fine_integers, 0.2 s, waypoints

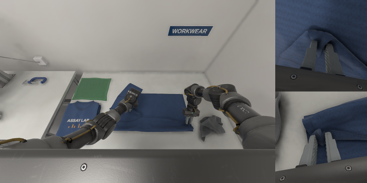R 383 -409 789, -54 0 -84, 0 100 0, 17. L 491 79 790, -17 25 -95, -5 -97 -25, 17. Base. Head 0 55. Camera 122 0 1596, 57 0 -82, 0 -100 0
38258,-40917,78945,-35,-25687,26,1731,49111,7881,78960,-28746,405,2543,1727,0,0,0,7,9610

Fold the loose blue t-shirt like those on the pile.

38464,-40934,79130,-141,-25767,-6,3521,49325,7859,79243,-28655,395,2542,3474,20,0,0,17,9608
